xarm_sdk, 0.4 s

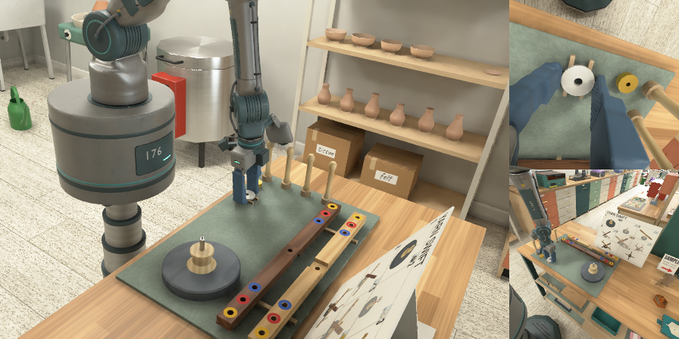R 440 66 29, 0 16 -99, -1 99 16, 44. Base. Camera 964 -811 654, -45 75 -48, 84 54 8
arm.set_servo_cartesian([440.1, 65.9, 28.5, 171.1, 0.0, -179.4])
arm.set_gripper_position(411)
base.move(0.0, 0.0, 0.0)

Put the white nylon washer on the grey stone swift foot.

arm.set_servo_cartesian([441.8, 55.2, 56.7, 170.8, 0.3, -177.9])
arm.set_gripper_position(321)
base.move(0.0, -0.1, 0.0)
